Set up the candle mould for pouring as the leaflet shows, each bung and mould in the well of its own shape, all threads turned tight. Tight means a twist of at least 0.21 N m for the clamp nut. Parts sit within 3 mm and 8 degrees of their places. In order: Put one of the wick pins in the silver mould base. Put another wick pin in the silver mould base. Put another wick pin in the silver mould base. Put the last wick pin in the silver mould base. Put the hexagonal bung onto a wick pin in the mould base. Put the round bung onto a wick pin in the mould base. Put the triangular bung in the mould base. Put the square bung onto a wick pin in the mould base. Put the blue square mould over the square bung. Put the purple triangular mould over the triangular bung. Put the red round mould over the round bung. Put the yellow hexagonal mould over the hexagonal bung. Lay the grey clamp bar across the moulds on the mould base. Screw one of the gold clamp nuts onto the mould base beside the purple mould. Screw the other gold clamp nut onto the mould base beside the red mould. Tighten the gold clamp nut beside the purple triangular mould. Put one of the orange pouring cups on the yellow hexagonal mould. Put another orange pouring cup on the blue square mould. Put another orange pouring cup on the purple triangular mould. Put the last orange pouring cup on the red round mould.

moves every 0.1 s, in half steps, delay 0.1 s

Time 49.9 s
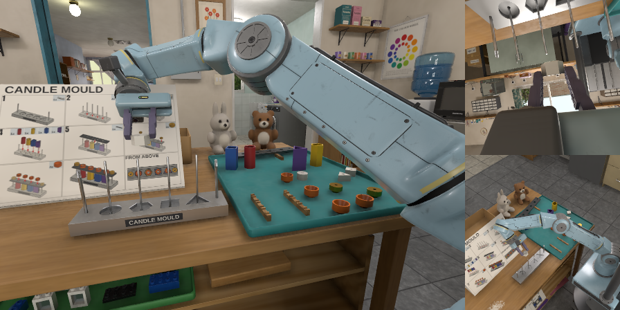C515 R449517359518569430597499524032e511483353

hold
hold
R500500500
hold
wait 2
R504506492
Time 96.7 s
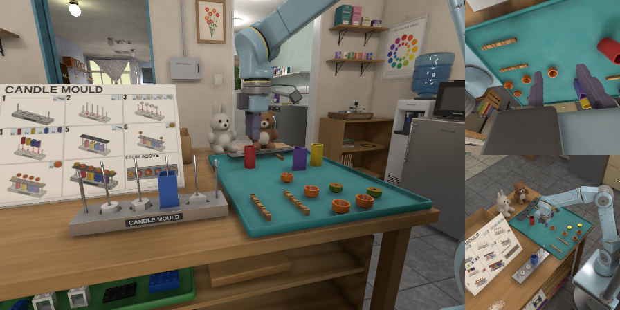C515 R514524390500600500477500597048e566446333

R581518565500502500500
R575518559e535518531
R573518556
R569516554
R565514552
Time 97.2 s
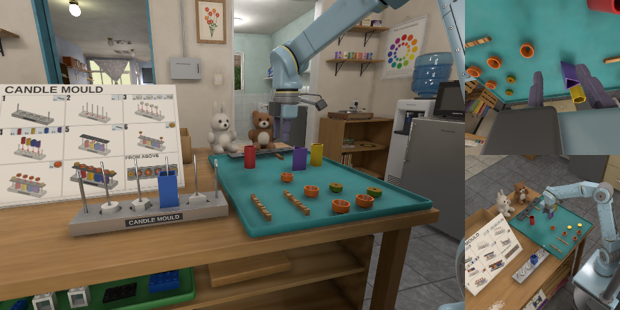C515 R536529407500600500478500598048e575451341

R558514547
R545510534
R528506522
R514504509
R505502504
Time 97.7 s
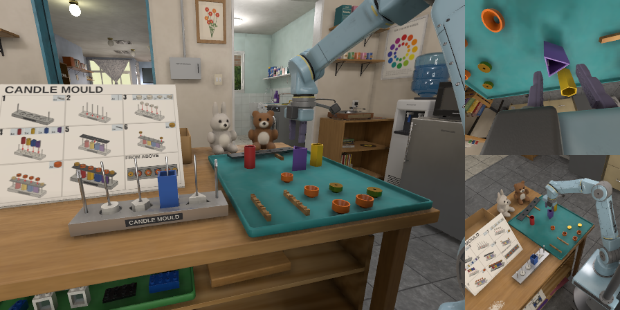C515 R549532418500600500478500598048e580455347

hold
hold
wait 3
R500512500
R498526501
R500536503
